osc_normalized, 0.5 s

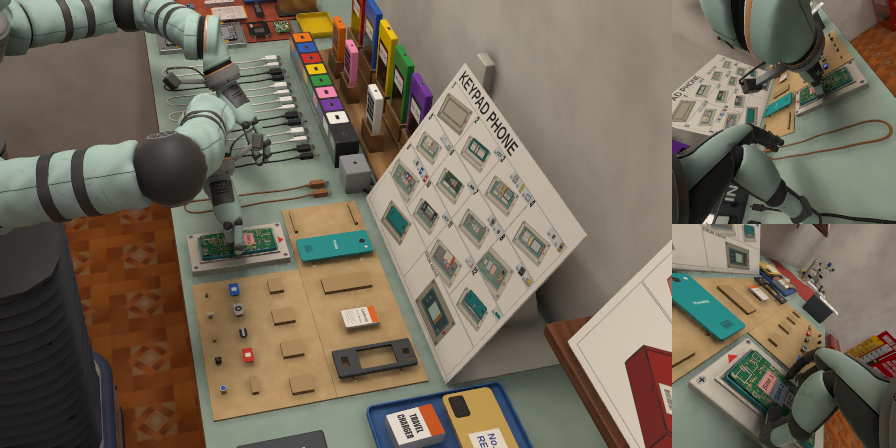R 505 -152 22, 10 -1 -100, -5 -100 0, 27, tips 13 12 91, 13 66 91, 6 38 53. L 546 36 72, 0 0 -100, -57 82 0, 81, tips 13 10 103, 18 -89 104, 3 -90 105. Base. Camera 396 -1106 922, 21 71 -67, 97 -25 4

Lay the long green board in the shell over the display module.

[0.000, 0.000, 0.000, 0.000, 0.000, 0.000, 0.26, -0.004, -0.044, 0.005, -0.006, 0.044, 0.009, 0.000, 0.000, 0.000, 0.000, 0.000, 0.000, 0.000, 0.000, 0.000, -1.00, 0.000, 0.000, 0.000, 0.000, 0.000, 0.000, 0.000, 0.000, 0.000, 0.000, 0.000, 0.000]
